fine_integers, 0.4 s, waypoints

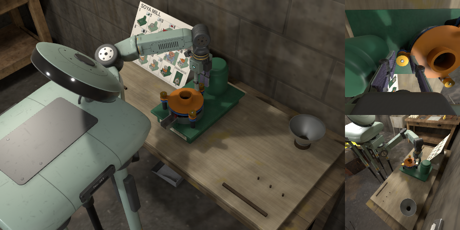R 708 -5 180, 0 0 -100, -99 13 0, 35. Base. Camera -312 -705 1285, 53 45 -72, 61 -79 -5
70779,-488,18045,20678,-23612,-32,3527,0,0,0

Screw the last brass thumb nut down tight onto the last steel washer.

70803,-576,18013,21842,-22591,-51,32,-1,-18,-2
